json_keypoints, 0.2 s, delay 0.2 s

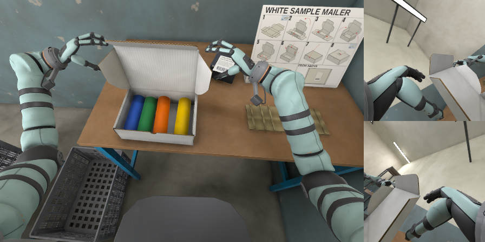R 540 -80 1028, 34 80 -50, 35 38 85, 78, tips 13 -6 105, 17 85 105, 3 85 105. L 564 268 1030, 23 -83 -50, -29 43 -85, 78, tips 13 6 104, 18 -84 105, 4 -85 106. Base. Head 2 50. Camera 143 3 1336, 53 2 -85, 3 -100 0
{"right": {"points": [499.2, -175.7, 1087.5, 523.3, -98.8, 986.1, 557.6, -61.5, 1069.5], "thumb": [12.9, -5.6, 104.7], "index": [17.4, 84.5, 105.5], "middle": [3.3, 84.5, 105.3]}, "left": {"points": [536.9, 367.8, 1090.1, 550.3, 288.9, 988.2, 578.4, 246.4, 1071.6], "thumb": [13.0, 5.6, 104.5], "index": [17.7, -84.5, 105.2], "middle": [3.6, -84.9, 105.6]}, "base": [0.0, 0.0, 0.000], "head": [0.030, 0.870]}

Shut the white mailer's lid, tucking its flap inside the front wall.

{"right": {"points": [523.0, -154.4, 1087.4, 518.7, -78.8, 982.4, 574.3, -40.7, 1052.5], "thumb": [12.6, -5.5, 104.7], "index": [17.3, 83.6, 105.4], "middle": [3.0, 84.3, 105.4]}, "left": {"points": [558.2, 342.9, 1089.4, 543.4, 268.9, 984.1, 593.1, 223.2, 1054.3], "thumb": [13.4, 5.6, 104.6], "index": [17.6, -84.2, 104.9], "middle": [3.7, -84.8, 105.6]}, "base": [-0.1, 0.2, 0.000]}
